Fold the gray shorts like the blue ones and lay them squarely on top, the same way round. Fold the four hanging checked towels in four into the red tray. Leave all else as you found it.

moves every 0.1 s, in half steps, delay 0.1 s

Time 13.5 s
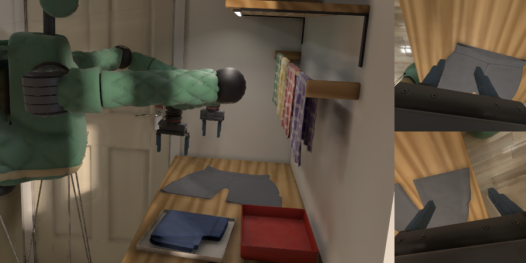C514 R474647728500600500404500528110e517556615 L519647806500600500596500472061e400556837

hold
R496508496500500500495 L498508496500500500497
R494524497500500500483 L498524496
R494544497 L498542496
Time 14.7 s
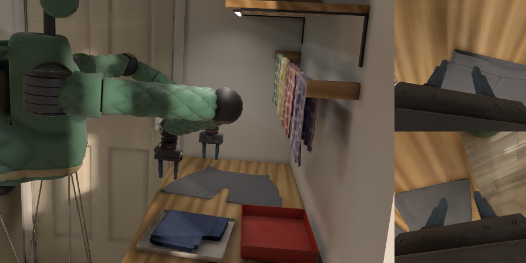C514 R471676727500600500404500528049e516573619 L519676804500600500596500472051e407565835

R494532497 L498532496
R496514498 L500512498
hold
R498496498
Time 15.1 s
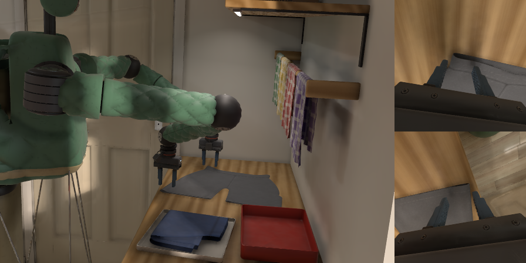C514 R470683726500600500404500529050e515578620 L519683804500600500596500471051e410567834

hold
L498496496
R500500498 L498500496
R500504498 L498502496
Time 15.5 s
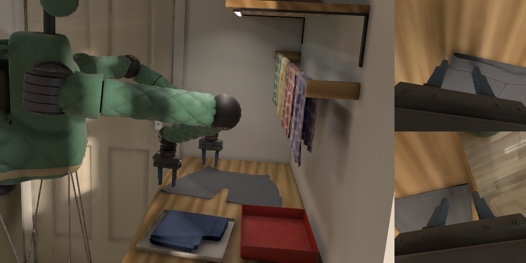C514 R470683726500600500404500529050e515578620 L519683803500600500596500471051e410567834

R498508498 L498506496
R498510498 L498510496
R498514496 L498512496
R500514496 L498512496
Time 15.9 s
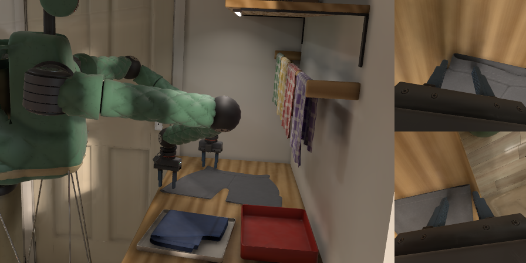C514 R470685726500600500404500529050e515580620 L519685803500600500596500471051e411568834

R500514498 L497512494
R500512498e497510510 L497512494
R498510498 L498508496e519512492
R498506498 L498506498e517506492
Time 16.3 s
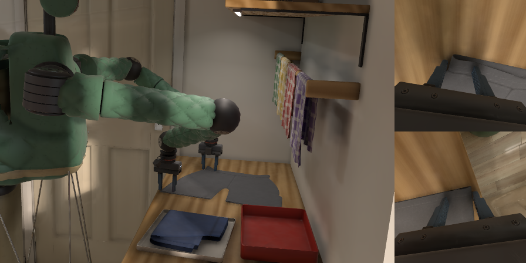C514 R470689726500600500404500529050e515582620 L519689802500600500596500471051e412570833

hold
hold
hold
R502502498502500500495 L500502498500500502494
R504502496502500500490 L502502496500500502488
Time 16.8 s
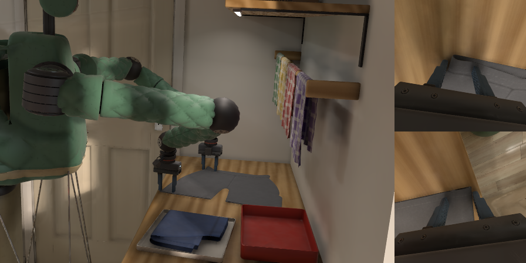C514 R470689726501600500404501529050e515581621 L519689802501600500596499471051e412570833

R504502496500500502500 L504502496
R504502496500500502494 L502502498500500500494
R504502496 L502502498
R504502496500500500495 L502500498500500502495
